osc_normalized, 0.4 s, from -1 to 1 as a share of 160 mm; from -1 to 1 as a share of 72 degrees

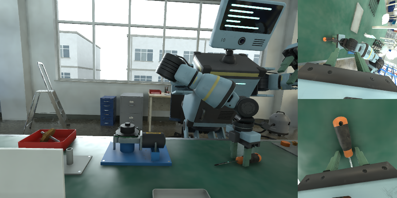R 473 -102 18, -1 5 -100, 98 22 0, 46. L 452 47 342, 27 -65 -71, 5 -72 69, 50. Base. Camera 1004 -476 318, -99 3 -15, 2 100 4

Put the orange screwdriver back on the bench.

[-0.007, 0.000, 0.404, 0.000, 0.000, 0.000, -0.11, 0.000, 0.000, 0.000, 0.000, 0.000, 0.000, 0.09, 0.000, 0.000, 0.000]
